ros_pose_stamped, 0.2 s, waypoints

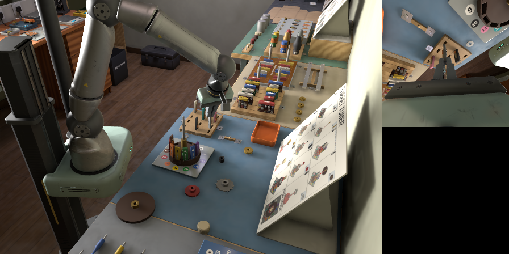R 448 101 100, -14 35 -93, -92 -38 0, 5. Base. Camera 433 -862 703, -5 82 -57, 100 5 -1
pose: {position: {x: 0.4477, y: 0.1011, z: 0.1000}, orientation: {x: -0.817, y: 0.545, z: 0.158, w: 0.107}}
gripper: {position: 0.0046}
base: {forward: 0.0000, left: 0.0000, turn_left: 0.000}

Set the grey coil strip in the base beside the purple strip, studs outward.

pose: {position: {x: 0.4452, y: 0.0869, z: 0.1030}, orientation: {x: -0.906, y: 0.379, z: 0.176, w: 0.075}}
gripper: {position: 0.0000}
base: {forward: 0.0001, left: 0.0000, turn_left: 0.000}
